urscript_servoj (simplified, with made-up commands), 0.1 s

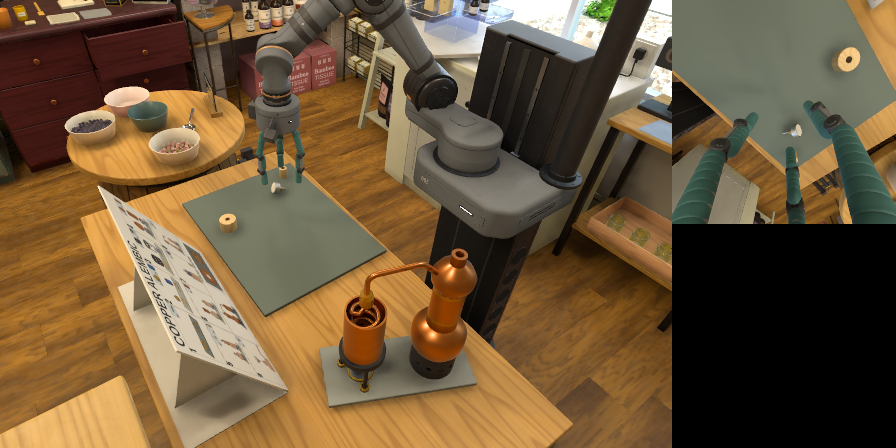R joints 94 -73 28 103 -14 55 52, 398 -285 955, 2 0 -100, 100 5 2, 80. Torso joints 765. Base. Camera 827 571 1641, -43 -61 -67, -83 56 1
servoj([1.6343, -1.2744, 0.4951, 1.8025, -0.2440, 0.9619, 0.9014])
rq_move(95)
set_torso([0.765])
set_base([0.000, 0.000, 0.0000])

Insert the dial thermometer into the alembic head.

servoj([1.6271, -1.1873, 0.5810, 1.7396, -0.2496, 0.9382, 0.9939])
set_base([0.000, 0.000, 0.0001])
